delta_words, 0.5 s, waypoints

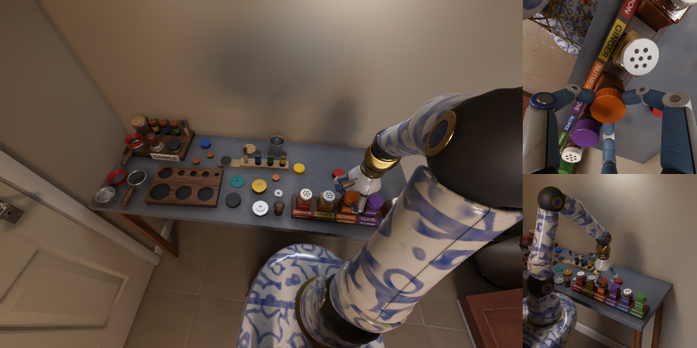R 291 602 335, -2 100 0, 12 1 99, 41, tips 0 -31 135, 24 12 133, -24 12 133. Base. Camera 1519, 0 81 58, 100 0 0

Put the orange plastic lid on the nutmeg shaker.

R down 5 tipaway 0 open 6t500497500i503502500m497501500
